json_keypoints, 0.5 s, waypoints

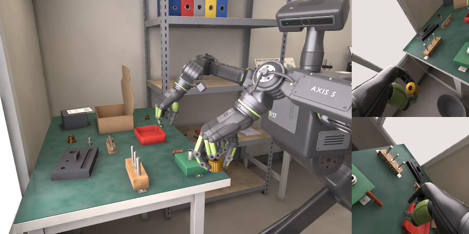R 468 -169 112, 4 -18 -98, 95 31 -2, 12, tips 15 27 125, 15 66 126, 6 44 74, -10 40 65, -21 39 59. L 399 230 144, 0 -1 -100, -99 16 0, 25, tips 15 -27 124, 23 -68 125, 6 -66 125, -11 -43 56, -22 -42 51. Base. Camera 574 732 417, -15 -94 -29, -99 16 0
{"right": {"points": [463.4, -147.5, 230.4, 452.6, -174.4, 112.8, 483.4, -164.4, 112.2], "thumb": [14.9, 27.2, 124.8], "index": [15.0, 65.6, 125.7], "middle": [6.4, 43.8, 74.1], "ring": [-10.2, 40.3, 65.0], "little": [-21.2, 38.8, 58.7]}, "left": {"points": [399.3, 230.9, 263.9, 377.1, 233.7, 143.9, 421.8, 226.7, 144.0], "thumb": [15.3, -27.0, 123.9], "index": [23.5, -68.1, 125.1], "middle": [6.5, -66.5, 124.8], "ring": [-10.5, -42.7, 55.8], "little": [-21.8, -42.1, 50.6]}, "base": [0.0, 0.0, 0.000]}

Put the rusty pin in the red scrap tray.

{"right": {"points": [436.8, -99.1, 179.6, 419.6, -104.8, 59.7, 452.0, -93.0, 59.5], "thumb": [14.9, 25.8, 124.8], "index": [14.5, 67.5, 126.0], "middle": [6.3, 43.7, 74.2], "ring": [-10.2, 40.2, 66.0], "little": [-21.1, 38.8, 59.6]}, "left": {"points": [399.4, 231.0, 264.2, 384.6, 232.6, 144.2, 414.4, 227.8, 144.3], "thumb": [18.7, -56.1, 112.9], "index": [21.4, -52.0, 120.1], "middle": [5.9, -53.4, 119.7], "ring": [-10.1, -42.6, 55.8], "little": [-21.4, -42.1, 50.5]}, "base": [-0.1, 0.1, 0.000]}
